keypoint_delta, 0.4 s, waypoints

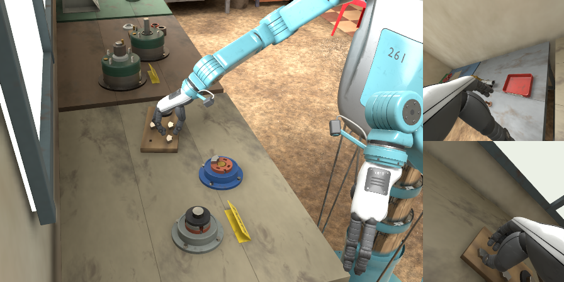R -102 704 1046, -5 100 0, -100 -5 -3, 20, tips 15 30 124, 22 64 125, 4 64 126. L 259 539 488, 0 100 0, 32 0 95, 96, tips 15 12 123, 21 -106 124, 4 -106 125. Base. Camera 760, 2 58 82, 100 -3 0

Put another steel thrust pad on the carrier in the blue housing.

R499523499496499499505500499t499500500i500500500m500499500
